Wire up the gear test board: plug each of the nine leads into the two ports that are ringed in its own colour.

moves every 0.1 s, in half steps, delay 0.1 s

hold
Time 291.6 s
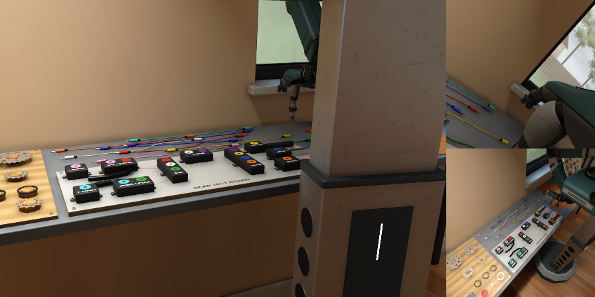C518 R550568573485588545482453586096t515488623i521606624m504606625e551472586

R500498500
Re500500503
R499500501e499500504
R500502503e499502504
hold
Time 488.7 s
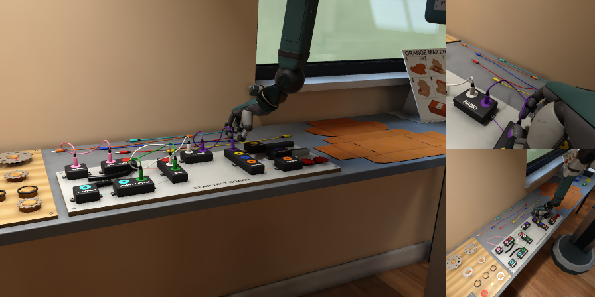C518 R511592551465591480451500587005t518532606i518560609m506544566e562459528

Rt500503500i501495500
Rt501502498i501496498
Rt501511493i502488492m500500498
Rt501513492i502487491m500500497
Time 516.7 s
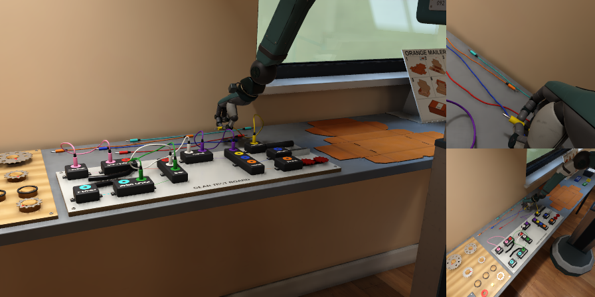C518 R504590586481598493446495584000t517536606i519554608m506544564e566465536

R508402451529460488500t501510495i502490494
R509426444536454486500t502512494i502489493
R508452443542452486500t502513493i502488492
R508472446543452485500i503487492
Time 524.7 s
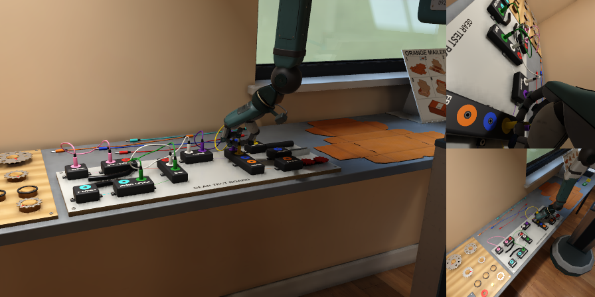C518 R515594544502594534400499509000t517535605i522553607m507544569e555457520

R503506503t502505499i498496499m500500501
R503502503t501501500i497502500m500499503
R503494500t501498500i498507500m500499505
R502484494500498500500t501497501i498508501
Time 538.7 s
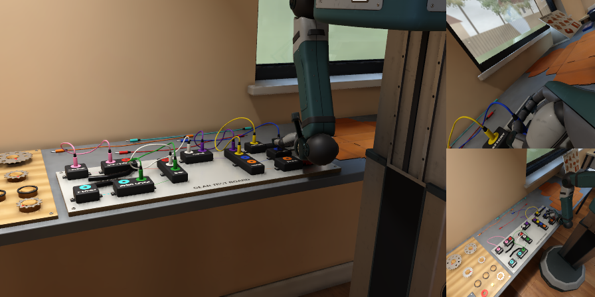C518 R542594556428531561566504575000t521537606i519555609m506545562e555498535

R498504496480494480500t501516490i505482485
R501506493491498492500
R504506490502502504500
R502506491500500503500
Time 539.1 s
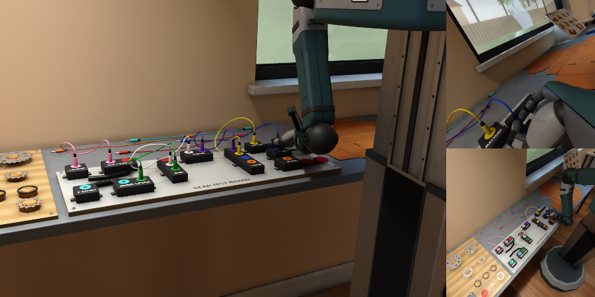C518 R542595556429539558565504576000t521537606i519555609m506545562e555493537

R500502494494498495500
R500502494493498493500
hold
hold
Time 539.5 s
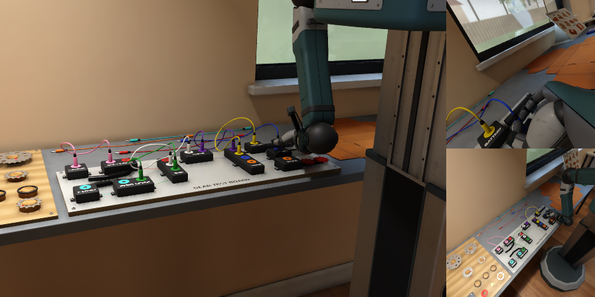C518 R542595556429542557564504577000t521537606i519555609m506545562e555493537

R504502493512502508500
R504502493523504513500
R501500493514500505500
R498500496498498493500
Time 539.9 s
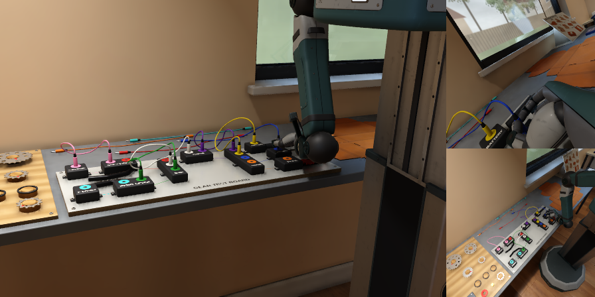C518 R542595556428532562565500576000t521537606i519555609m506545562e555498535

R500502497497500497500
R502504494503502505500t500516491
R502504494501500501500
R501504496494498495500
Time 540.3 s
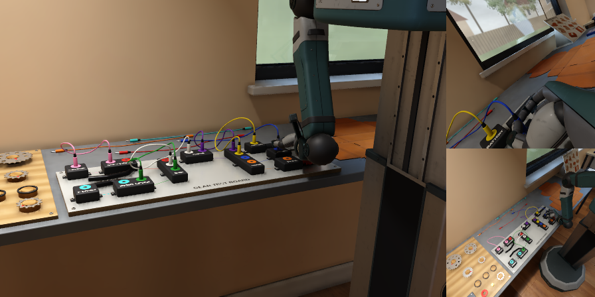C518 R542595556428533561565499576000t520537606i519555608m506545562e555499534

hold
R501504496497500497500
hold
hold
R500502497487494478500t499509496i502490493
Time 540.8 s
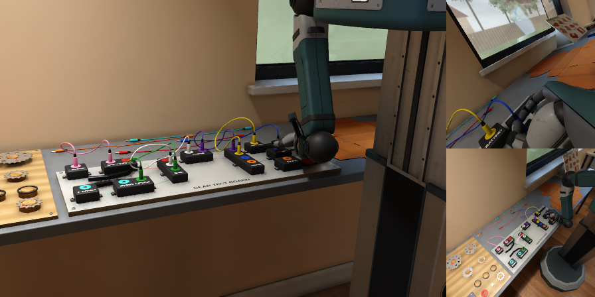C518 R542595556429536560564499577000t520537606i519554608m506545562e555498535

R499502499476486458500t499500500i500499500
R497494500467478444500t500498500i499502500
R497488503465472440500t500496500i497504500
R496482504464466441500t501496501i499504500
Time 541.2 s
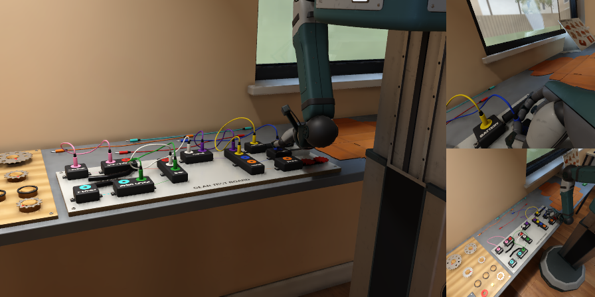C518 R542595555438565544554495584001t520535606i519556609m506545562e554480540

R496480504466466448500
R496482502473470461500t500499499
R497488500481476473500t498501499i499503500m500499505
R497492500489486485500i500502499m500498507
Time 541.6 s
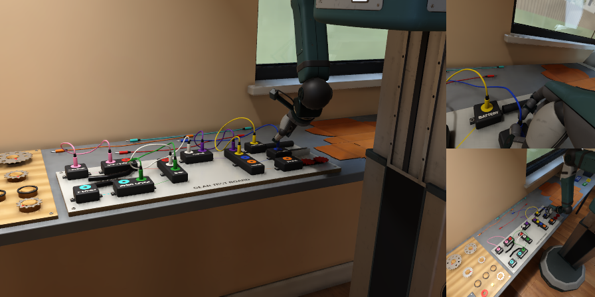C518 R542593555458589516533498594006t521532606i518559609m506545562e553462542

Rt497505500i500494499m500499511
Rt498505500i501494499
Ri501495500
Ri501495500
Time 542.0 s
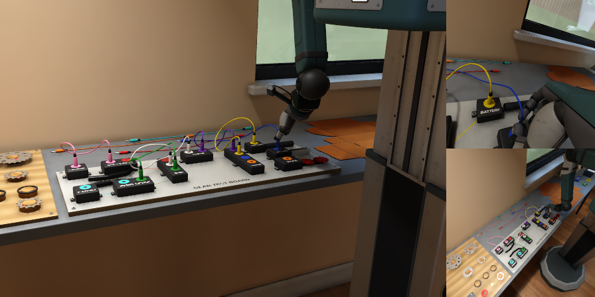C518 R542592555461591512529500596000t518535606i518557608m506543572e553460542

Rt500500498i500497498
Rm500500499
R500502500t501504498i501495497m500500498
R503504500m500500497
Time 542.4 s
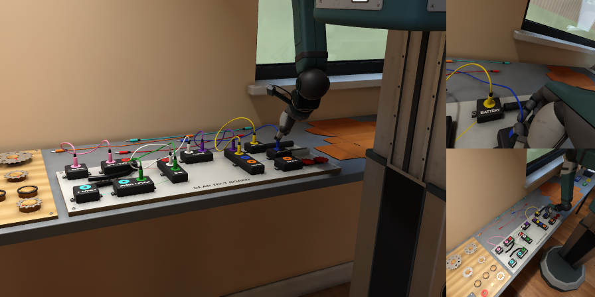C518 R542592555461591512529500596000t518535605i519554607m506544573e553460542

R506508500500502500500t501505498i501495498
R504512498t501506498m500500498
R501516499t500506498i501494497
R500520497t500507498i501493497m500500498
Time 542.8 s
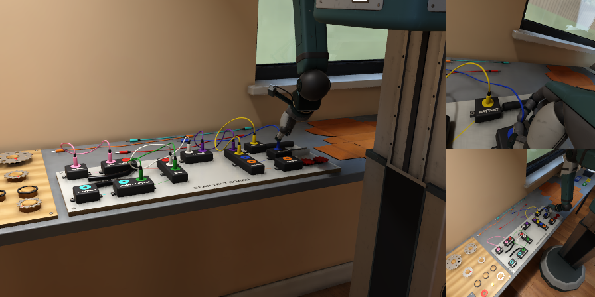C518 R543593555461591512530500595000t519536605i519555607m507544571e554461542

R500524497
R500524497t499508497i501492496
R500524497
R501524496
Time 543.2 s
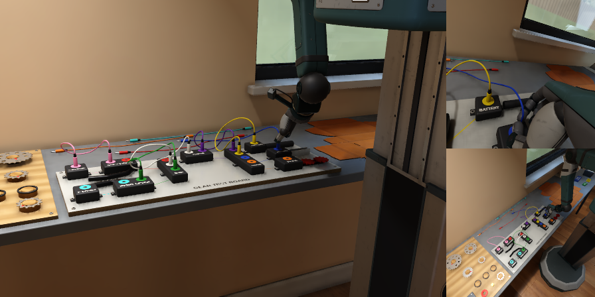C518 R543594555461591513530499595000t520535605i519554607m507544569e554463542

Rt499510497i502490496m500500499
R501516499
R500510500t499508498i501492497
R497506500t499503499i499497499
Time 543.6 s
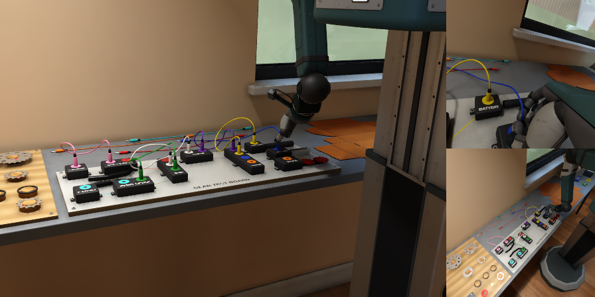C518 R543594555461591512530500595000t521535605i521554606m507544568e554463542

R500504500t499499500i498502500m500500501
R512500495500504500500t500497501i500503500
R524498491500506500500i500503500
R519496493500506500500t499499500i499504500m500500501
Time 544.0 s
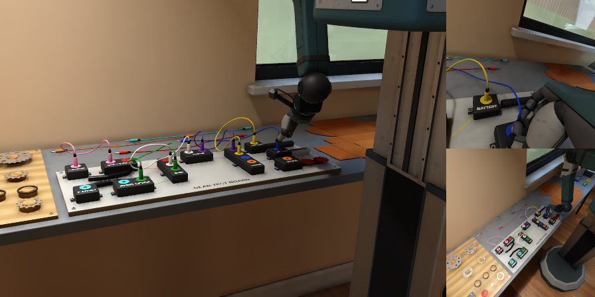C518 R545594554461591513531500595001t520534605i519556606m507544569e554462542

Rt499501500i499503501m500500503
Rt498501500i499503501m500500504
Rt498500501m500499503
R501496499t498498501i499503501m500500502
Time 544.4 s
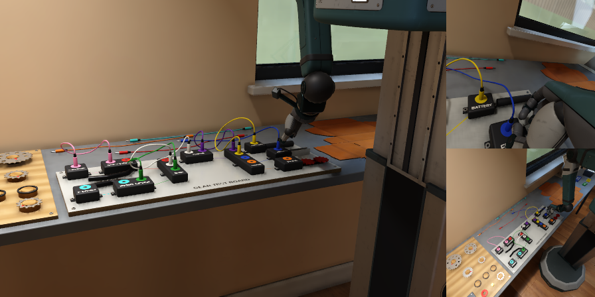C518 R546594554461591513533500594003t518534606i518560607m507543573e556462543

R507476498
R507452501500502500500m500500501
R491434510499496499500t500499500i500501500
R466428526499490499500
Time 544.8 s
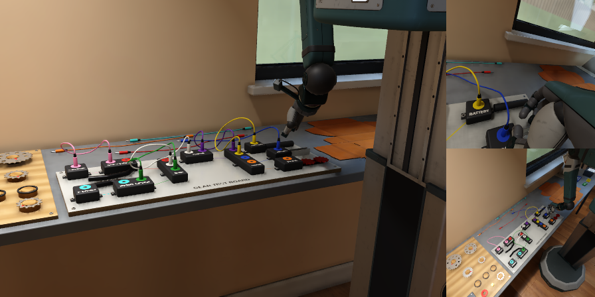C518 R547585554462592513533500595006t517532606i518562608m507543574e557453542

R436442548500482497500
R413462562498476496500
R401480570500474494500
R397490572500474494500
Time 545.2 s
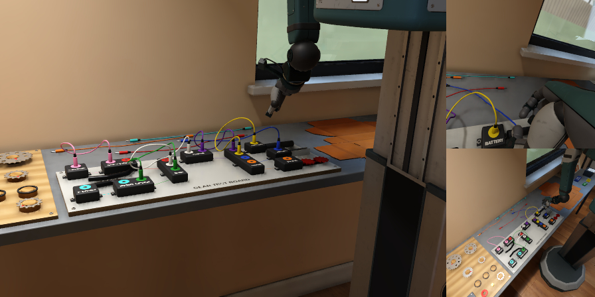C518 R531576566463593507518500598007t517531606i518563608m507543574e547441538

R397496572500476494500
R395498573500478494500
R397500572498480496500
R397502572500482497500
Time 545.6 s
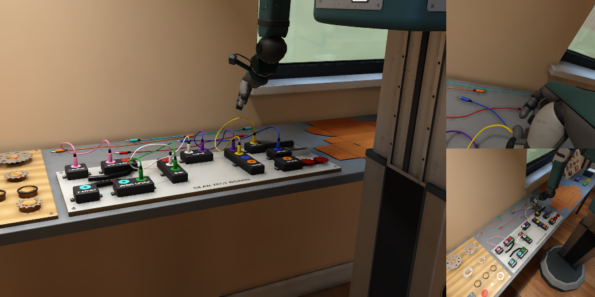C518 R509576581467594500501500600007t517531606i518563608m507543574e537441534

R399512569501482496500
R406530564501484496500
R427558550500488497500
R450582536501494499500
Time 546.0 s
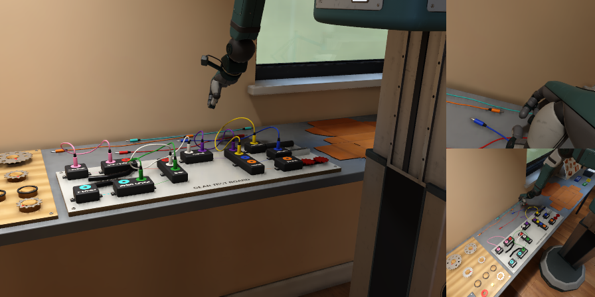C518 R491580593470595496491501600007t517531606i518563608m507543574e532449533

R471588520503496500500
R487582512
R495568506501500501500
R497554503
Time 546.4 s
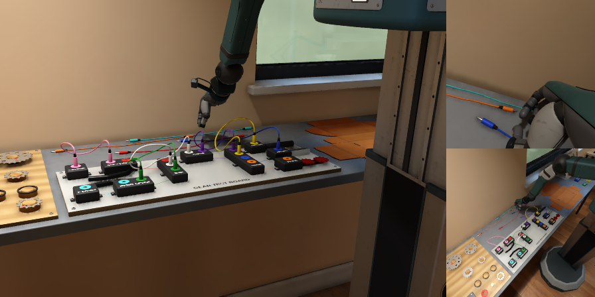C518 R485599597470595496488501599007t517531606i518563608m507543574e529473533

R499530501
hold
hold
hold
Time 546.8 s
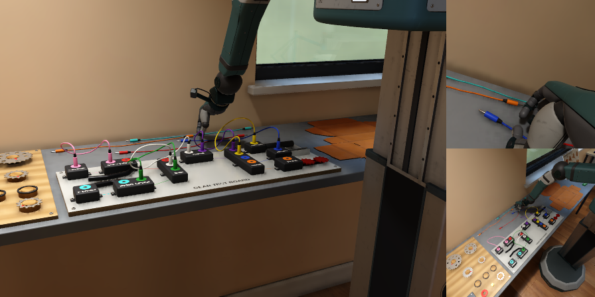C518 R485603597470595496488500599007t517531606i518563608m507543574e529478532

R479506497500496500500
R456512493500494500500
R448518492500492500500
R457522494500494500500
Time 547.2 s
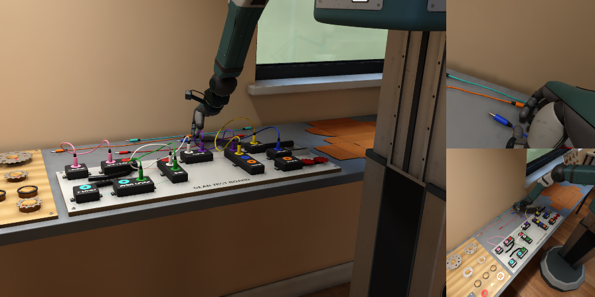C518 R479604596470595495485500599007t517531606i518563608m507543574e528480530

R476526494
R491524498t500505500i500495500
R499514499501500501500
Ri500495500
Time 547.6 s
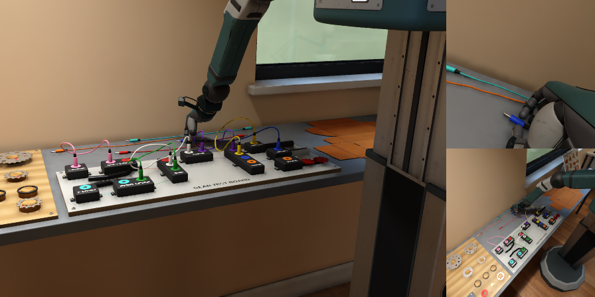C518 R475609596470595495482500598002t518534606i518559608m507543574e527489527

Ri501495500
Ri501495500
Rt500498499i500499499
Rt501504497i501495497m500500498
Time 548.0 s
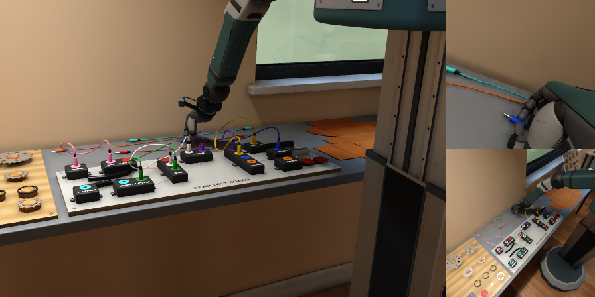C518 R474609596470595495482500598000t518535606i519556608m507543574e527489527

Rt501509495i501491494m500500497
R501502499t501511494i502490494m500500497
R501496499t501511494i502489494m500500497
R501488499t501512494m500500497
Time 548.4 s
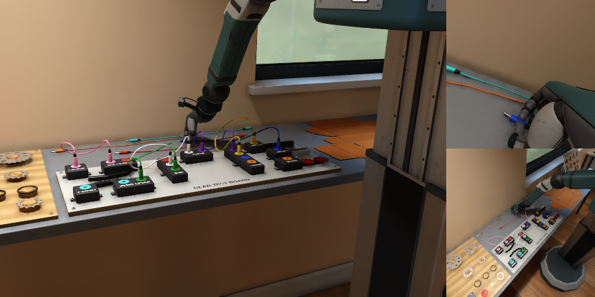C518 R475609596470595495482500598000t518537605i519555607m507543571e527488527

R500480500t501508497i501492496m500500497
R499474501t500504499i499495498m500500497
R501462499t501504498m500500497
R504446496503496497500m500500497
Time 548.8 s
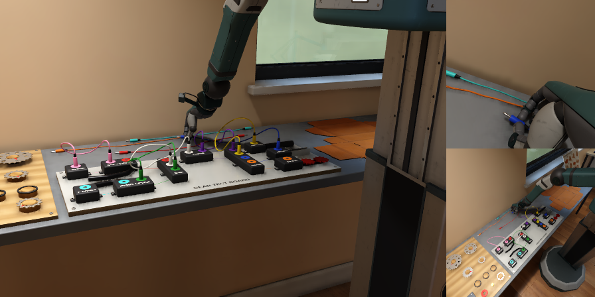C518 R475604596470595495482500598000t518536606i519555608m507543567e526482529

R506424490507492495500m500500497
R512410481509486492500t501506497i501494497
R518398471515480489500t501508496i502493496m500501498
R524396460519474485500t501509495i502492495
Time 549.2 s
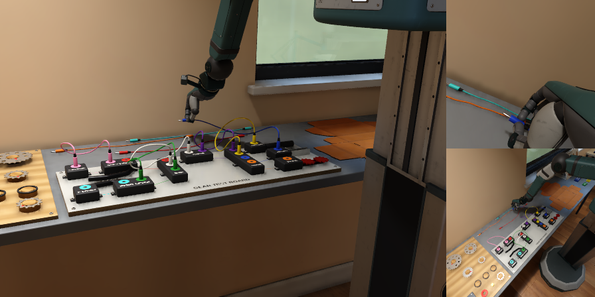C518 R477588593474596498475495597000t518536606i519555608m507543564e525466531

R535414445527466478500t501510495i502491494m500501499
R541440435531460474500t501511494i501489493
R544466429535458472500t501512494
R545482428536458471500t502513493i500488493
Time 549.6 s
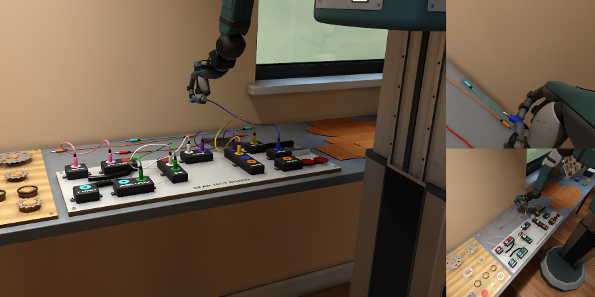C518 R487572581489598517447480582000t518537605i520554607m507545563e525442528

R548494428536460471500
R547498429538462469500
R548500428538462469500
R549502429538464469500
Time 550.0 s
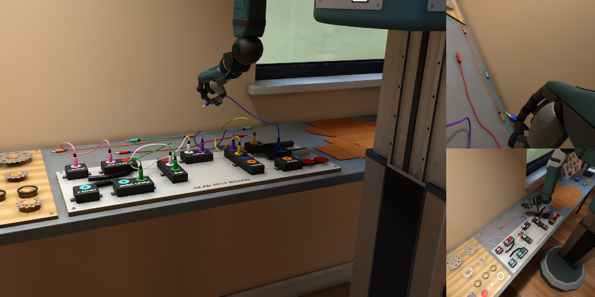C518 R497570567501591542422475557000t518537605i519555608m507545563e524440527

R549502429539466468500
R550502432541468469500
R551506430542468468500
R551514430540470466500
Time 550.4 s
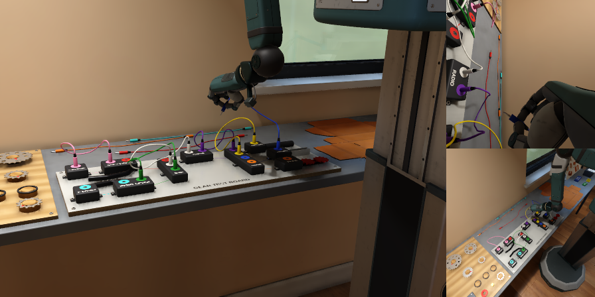C518 R507570555507576565408480533000t518537605i519555608m507545563e522445527

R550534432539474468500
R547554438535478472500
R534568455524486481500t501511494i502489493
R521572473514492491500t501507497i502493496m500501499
